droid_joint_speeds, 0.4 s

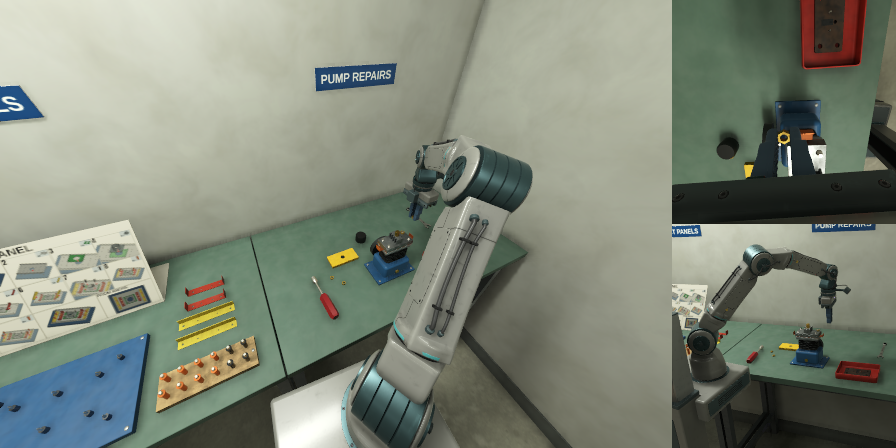R joints 57 37 27 81 -18 66 -125, 504 -370 213, 0 -1 -100, -99 -14 0, 12. Torso joints 557. Base. Head -20 41. Camera 2 121 727, 71 -26 -66, -35 -94 0

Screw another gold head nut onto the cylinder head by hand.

[0.13, -0.55, 0.25, 0.83, 0.12, -0.29, -0.35, 1.00, 0.000, 0.000, 0.000, 0.000, 0.00, 0.00]
